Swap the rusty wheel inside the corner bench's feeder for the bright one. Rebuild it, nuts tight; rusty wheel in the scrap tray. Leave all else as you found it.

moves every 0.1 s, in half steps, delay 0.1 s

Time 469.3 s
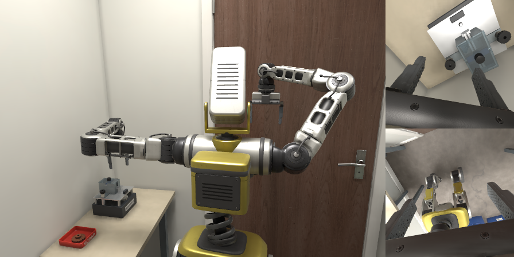C513 R575563537500600500596500471110e626522487 L404622577500600501418501443073e401572505

L524474478498472500500
L521480484500476498500
L511490489500486498500
hold
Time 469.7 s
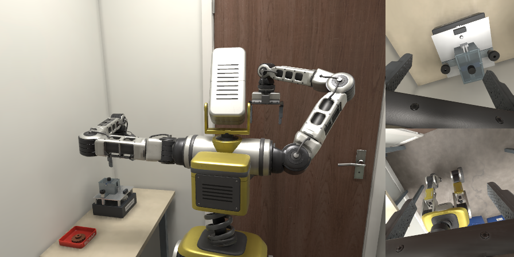C513 R575563537500600500596500471110e626522487 L409617572500600500431500428110e401571501

hold
hold
hold
hold
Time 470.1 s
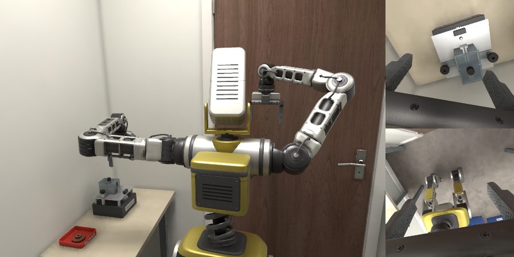C513 R575563537500600500596500471110e626522487 L409617572501600500431501428110e401571501

hold
hold
hold
hold
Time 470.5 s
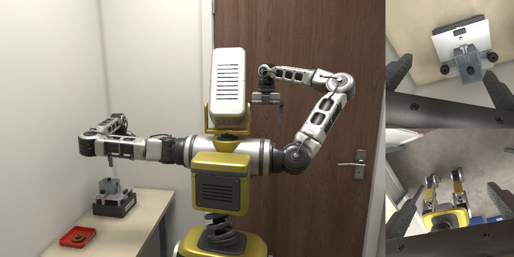C513 R575563537500600500596500471110e626522487 L409617572501600500431501428110e401571501

done
